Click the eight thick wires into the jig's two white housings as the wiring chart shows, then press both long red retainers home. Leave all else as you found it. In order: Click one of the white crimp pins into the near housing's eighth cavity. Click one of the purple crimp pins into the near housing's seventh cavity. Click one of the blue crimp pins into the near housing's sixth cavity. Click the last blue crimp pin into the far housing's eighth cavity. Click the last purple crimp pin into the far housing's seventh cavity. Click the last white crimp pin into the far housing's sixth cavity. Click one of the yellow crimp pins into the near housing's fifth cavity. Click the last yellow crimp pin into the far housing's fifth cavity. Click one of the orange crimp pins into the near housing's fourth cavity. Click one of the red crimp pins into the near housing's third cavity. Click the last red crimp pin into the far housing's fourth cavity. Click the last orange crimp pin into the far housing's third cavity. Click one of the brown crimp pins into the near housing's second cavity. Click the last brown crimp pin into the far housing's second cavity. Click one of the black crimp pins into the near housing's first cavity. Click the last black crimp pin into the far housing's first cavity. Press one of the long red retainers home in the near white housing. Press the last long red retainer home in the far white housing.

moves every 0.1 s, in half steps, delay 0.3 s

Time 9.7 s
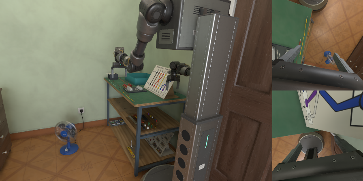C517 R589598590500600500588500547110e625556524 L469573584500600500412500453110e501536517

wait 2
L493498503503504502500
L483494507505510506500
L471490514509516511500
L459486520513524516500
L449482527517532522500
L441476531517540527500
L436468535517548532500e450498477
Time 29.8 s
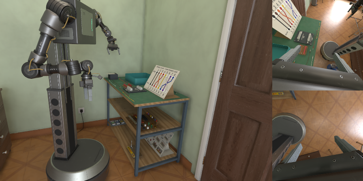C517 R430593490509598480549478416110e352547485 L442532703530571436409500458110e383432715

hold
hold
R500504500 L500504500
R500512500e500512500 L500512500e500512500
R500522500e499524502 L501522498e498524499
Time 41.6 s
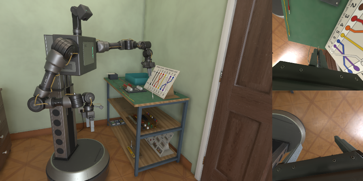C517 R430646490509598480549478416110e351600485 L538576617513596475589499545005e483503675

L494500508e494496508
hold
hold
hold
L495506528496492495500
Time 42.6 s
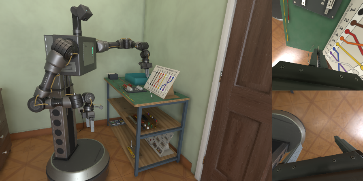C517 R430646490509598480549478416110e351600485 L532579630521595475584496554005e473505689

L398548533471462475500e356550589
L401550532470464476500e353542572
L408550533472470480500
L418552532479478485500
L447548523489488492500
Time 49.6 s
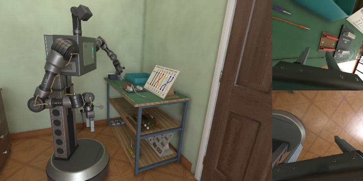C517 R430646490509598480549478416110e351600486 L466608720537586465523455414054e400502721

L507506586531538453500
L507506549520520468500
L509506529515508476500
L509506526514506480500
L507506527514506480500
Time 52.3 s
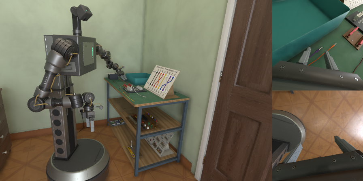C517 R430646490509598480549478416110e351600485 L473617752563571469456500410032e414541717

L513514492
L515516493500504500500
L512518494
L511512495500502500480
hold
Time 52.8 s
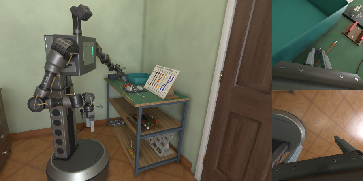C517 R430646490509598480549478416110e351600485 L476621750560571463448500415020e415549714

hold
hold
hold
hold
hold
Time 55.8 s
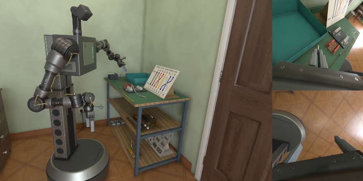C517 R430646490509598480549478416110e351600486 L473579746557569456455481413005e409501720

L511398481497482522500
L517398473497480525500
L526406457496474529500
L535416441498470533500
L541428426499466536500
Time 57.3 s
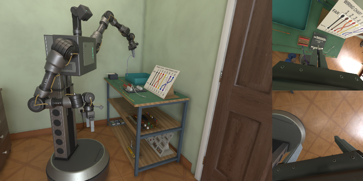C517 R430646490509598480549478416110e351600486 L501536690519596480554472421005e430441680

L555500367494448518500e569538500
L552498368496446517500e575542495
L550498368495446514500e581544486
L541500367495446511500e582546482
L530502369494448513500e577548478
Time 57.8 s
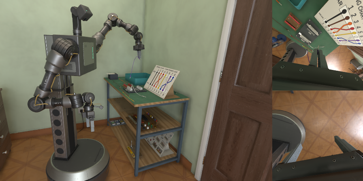C517 R430646490509598480549478416110e351600486 L515537657510598483588484455005e445448679

L518508375492448511500e570544474
L510522382491448509500
L506538391491450506500
L503550396491452506500e552536468
L501566410490458503500e557558479
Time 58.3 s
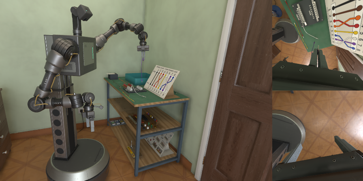C517 R430646490509598480549478416110e351600486 L522539625508598483600492500005e464459672

L499586426490464503500e559578490
L496594453492470501500e546574498
L491592479494474501500
L487582498494480501500
L484572508494488501500
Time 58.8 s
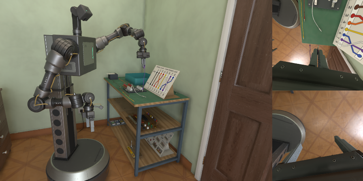C517 R430646490509598480549478416110e351600486 L522557605511597480594497535005e477473666

L484560518
L483548527497500500500
L482530532
L481512533499500502500
L485500524
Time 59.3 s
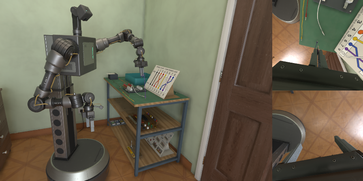C517 R430646490509598480549478416110e351600486 L518574607512597477590499544005e480483671

hold
hold
hold
hold
L498500506500502500500
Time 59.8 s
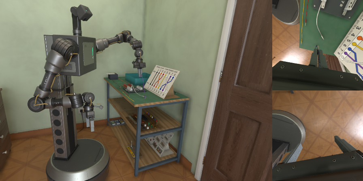C517 R430646490509598480549478416110e351600486 L516576612511597477590500544005e477484676

L485504528503518500500
L465510553505534496500e469494540
L437514568499532492500e441482566
L415514572485516487500e408490599
L400512571471494482500e370516628
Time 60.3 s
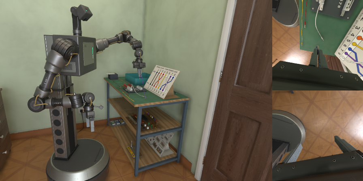C517 R430646490509598480549478416110e351600486 L513577617510597478594498533005e474484680

L404514566461476479500e341550640
L426520553464472482500e352568615
L454522541470476486500e375580583
L471524534478478489500
L476524537478478489500
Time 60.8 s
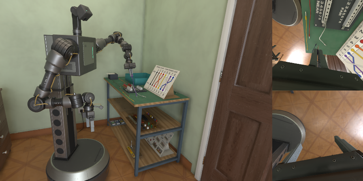C517 R430646490509598480549478416110e351600486 L491580634526587458591492540005e443490709

L476530537480480491500
L482540539479482492500
L488548541481482496500
L497552539484484498500
L517556527492492504500e479550488
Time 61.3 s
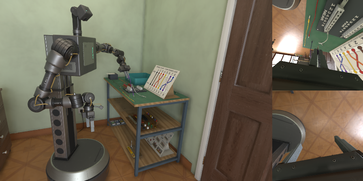C517 R430646490509598480549478416110e351600486 L485587643542574448582494557005e411527720

L540560516501498508500e544510497
L549554508504500508500
L540544502
L522522496
hold
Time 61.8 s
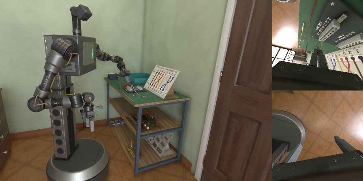C517 R430646490509598480549478416110e351600486 L491602649543572446579500562005e408542717

hold
L500500500
hold
hold
L500504500
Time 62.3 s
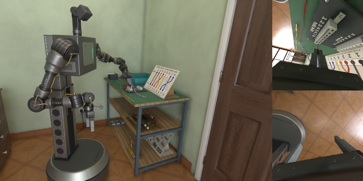C517 R430646490509598480549478416110e351600486 L494605648543573446578500562005e411545716

L500508500
L502512501
L502512501
L499510502
L498510499
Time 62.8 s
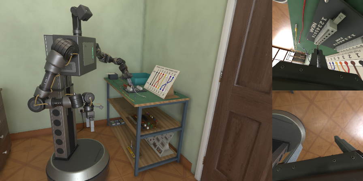C517 R430646490509598480549478416110e351600486 L494606648543573446578500562005e411546716

L500510500
L501508498
hold
hold
L500502500
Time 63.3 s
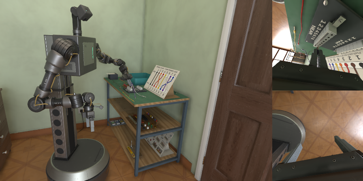C517 R430646490509598480549478416110e351600486 L494608649543573446578500562005e410548715

hold
hold
L500504500
L500508500
L500512500
L499516502
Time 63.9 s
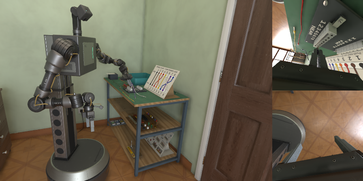C517 R430646490509598480549478416110e351600486 L494609649543573446578500562005e410548715

L496514502
L495518504
L495520504
L497520505
L498516503
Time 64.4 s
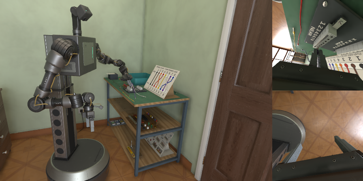C517 R430646490509598480549478416110e351600486 L494610649544572446578499562005e409550714

hold
hold
hold
L499506502
L500502500502500501510
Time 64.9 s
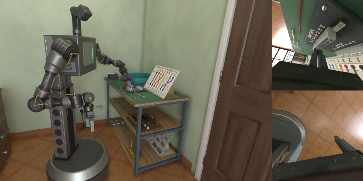C517 R430646489509598480549478416110e351600486 L494611649544571446578499562005e409550714

L500500500500500500509
hold
hold
L499496502497504500500
L499484519476520495500e489496502
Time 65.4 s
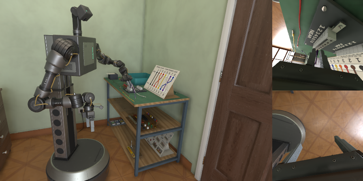C517 R430646490509598480549478416110e351600486 L494611649544571445578500562015e409550714

L495468541452536488500
L495448553444544482500
L498422550453548474500
L501404543464548467500
L501398533476542465500
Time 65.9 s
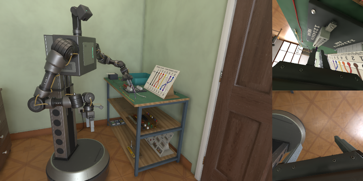C517 R430646490509598480549478416110e351600486 L493606655534552422589508544014e409548715

L497400525483536468500
L495404521489532467503
L490392517497530463500
L485376514506530460500
L478362507520526458500
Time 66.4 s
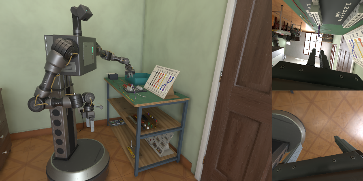C517 R430646490509598480549478416110e351600486 L493582664514527405599487510014e421536717

L472360502533520457500e447362516
L465360494546514459500e428332505
L462358495557510462500e424326490
L458382521568508463503
L448412556574506465500
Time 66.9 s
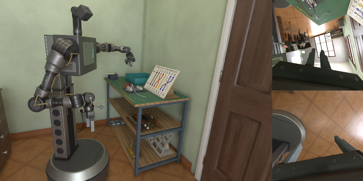C517 R430646490509598480549478416110e351600486 L487549666507544410588454484017e414506720

L443452587577504471500
L442480606579502478500
L450520612579502485500
L461552610580500491500
L477586601574498496500
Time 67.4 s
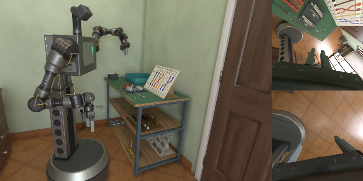C517 R430646490509598480549478416110e351600486 L474530681521585452572453449020e393468709

L490606593569494500500
L503610586560488506500
L513600575550480506500
L514582549531484505500
L509562521513492502500
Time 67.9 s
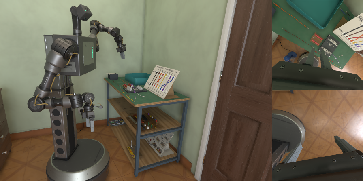C517 R430646490509598480549478416110e351600486 L469549706525596512573489432020e394461705

L503538507
hold
hold
hold
hold
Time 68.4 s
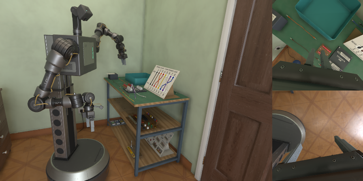C517 R430646490509598480549478416110e351600486 L471562713521594526578500437020e405467708

hold
hold
R500494500e500494497 L500494500
R500480500e500482497 L500480500e501478498
R500464500e500466500 L500464500e501462498
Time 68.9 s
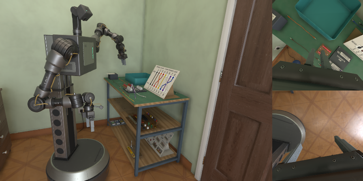C517 R430646490509598480549478416110e351600486 L471563712521594526578500437020e405467708

R500452500e499456504 L498452499e500452497
R500444500e498454506 L498444499e498448496
R498446499e498456506 L500446500e498450496
R498454499e499458502 L500452500e498454499
R501458498e501458498 L500458500e502458501
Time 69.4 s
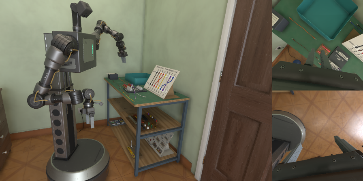C517 R430637490509598480549478416110e351592486 L471553712521594526578500437020e405457708

R501458498e501456498 L500458500e502458501
R500458500e501456498 L500458500e502458501
R500458500e501456498 L500458500e502458501
R500464500e502456494 L500464500e505462503
R500478500e503464490 L500478500e507472505
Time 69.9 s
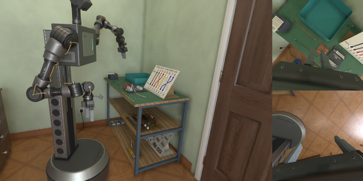C517 R430625490509598480549478416110e351581487 L471542712521594526578500437020e405446708

R500492500 Le503488502
hold
hold
hold
hold
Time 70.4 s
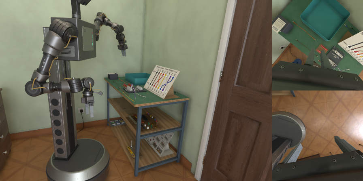C517 R430621490509598480549478416110e351574485 L471537712521594526578500437020e405441708

hold
B500500495
B500500487
B500500478
L502498497 B500500469
B500500460
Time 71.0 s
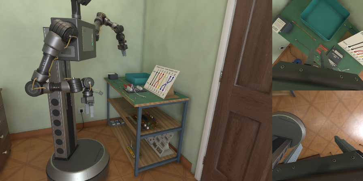C517 R429620489509598480549478415110e350574486 L472537712521594526577500436020e407441708

B500500451
R498500499 L501500498 B500500444
L501500498 B500500438
B500500432
B500500427
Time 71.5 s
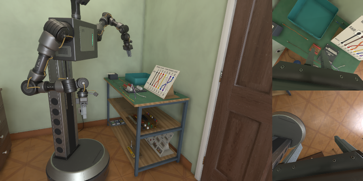C517 R418620483506598479536478409110e339574491 L492537697525594523568500426020e430440701

B500500423
L501500498 B500500419
R498500499 B500500417
B500500415
L498498499 B500500416
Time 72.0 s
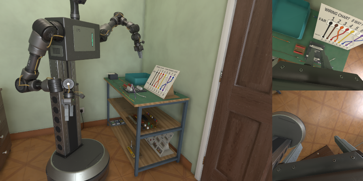C517 R396620476500598478511478403110e321574505 L523537663530594516546500411020e465441683

B500500418
B500500418
B500500421
B500500426
B500500432
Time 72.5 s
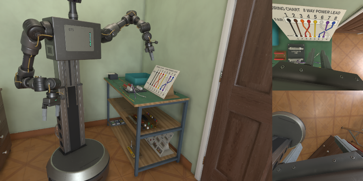C517 R368620475494598479481478404110e305574526 L547537614533594506517500401020e497440651

R500500500 B500500437
B500500443
B500500451
L499500502 B500500459
L500500503 B500500467
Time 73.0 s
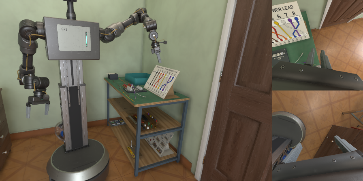C517 R346620480489598481458478412110e298574545 L554537570534594497491500400020e515440619

B500500476
R501500498 L500500503 B500500486
R503500500 L499500504
hold
hold
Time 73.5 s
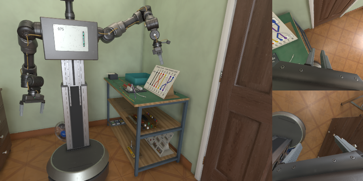C517 R336620485486598483447478418110e297574554 L554537548533594493479500402020e521441604

hold
hold
hold
B502500502
B506500506
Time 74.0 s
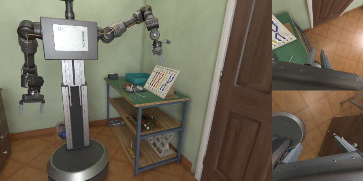C517 R336620485486598483447478418110e297574554 L553537548533594493478500402020e520440604

B513500512
B520500519
B526501525
L502502497 B532501531
R501500498 B539501536
